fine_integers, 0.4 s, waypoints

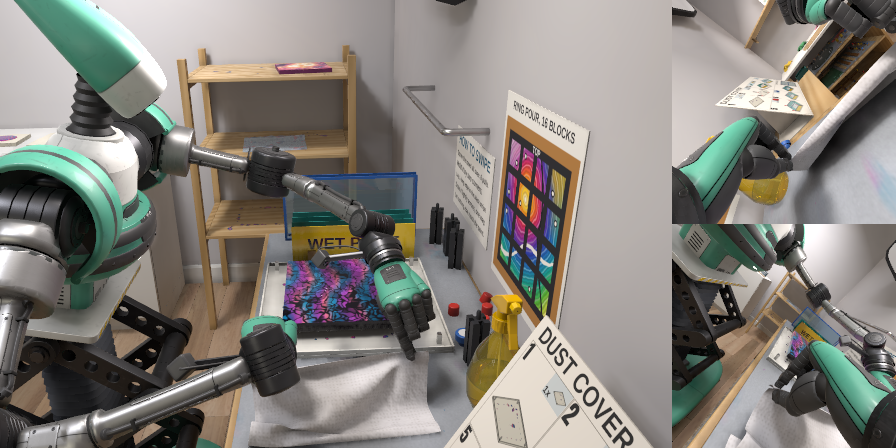R 354 -254 93, -5 38 -93, -10 92 38, 0, tips 14 30 125, 18 44 123, 6 45 63, -10 43 56, -22 42 51. L 583 -227 96, 27 -34 -90, -2 93 -36, 0, tips 12 -40 126, 16 -52 126, 6 -45 62, -10 -43 56, -22 -42 51. Base. Camera 443 -943 613, 4 92 -39, 100 -5 -2
35426,-25434,9259,1680,-30528,-6019,0,1446,2979,12468,1792,4360,12303,600,4533,6266,-1017,4296,5584,-2192,4175,5112,58269,-22656,9580,-1052,28262,-5213,0,1246,-3974,12585,1640,-5225,12578,622,-4542,6249,-980,-4278,5574,-2186,-4180,5112,0,0,0

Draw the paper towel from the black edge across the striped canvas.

35485,-21973,6097,1663,-30552,-6050,5,1674,5174,11755,2071,2845,11450,602,4454,6331,-1066,4232,5630,-2147,4152,5162,58340,-19138,6361,-864,28520,-3696,0,1556,-5433,12164,1841,-3844,12088,624,-4463,6314,-989,-4297,5541,-2128,-4100,5138,-2,2,1
